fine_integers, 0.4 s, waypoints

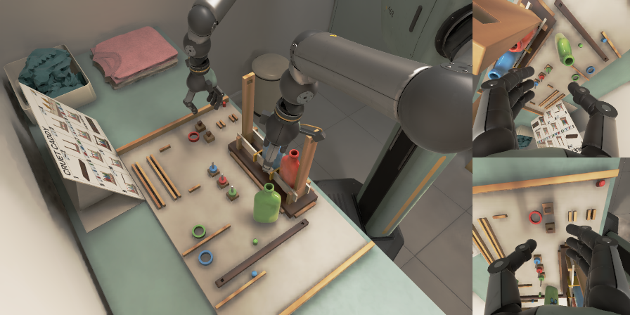R 629 -96 153, 1 1 -100, -86 -50 -1, 49, tips 0 -34 145, 23 32 147, 0 33 146, -23 33 146. L 455 207 265, 16 -2 -99, 40 91 5, 56, tips 0 38 144, 23 -35 146, 0 -36 146, -23 -36 146. Base. Camera 569 718 949, -3 -60 -80, -100 7 -1
62947,-9552,15276,-27142,15599,-12,4891,0,-3381,14477,2303,3224,14670,0,3280,14635,-2303,3260,14637,45452,20698,26466,6220,29138,255,5570,0,3750,14421,2303,-3528,14617,0,-3589,14644,-2303,-3594,14624,0,0,0

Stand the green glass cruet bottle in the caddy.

62884,-9549,15348,-27138,15598,-18,4962,0,-3417,14432,2303,3214,14676,0,3373,14636,-2303,3295,14634,45780,25181,23826,1789,28850,-73,5622,0,3794,14426,2303,-3513,14622,0,-3574,14648,-2303,-3628,14628,1,-2,1
